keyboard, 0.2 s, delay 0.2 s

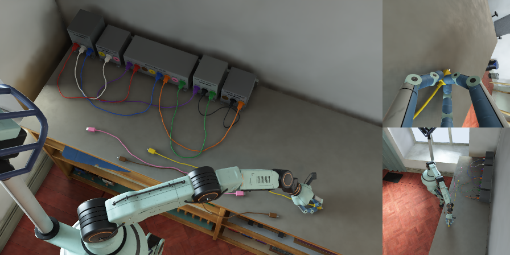R 524 1672 447, 71 67 -23, 4 -36 -93, 6, tips 0 -15 145, 3 1 139, -12 10 146. Base. Camera 2512, 0 90 43, 100 0 0

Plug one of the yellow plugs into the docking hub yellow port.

> r3 x6 middle -1 -1 -1
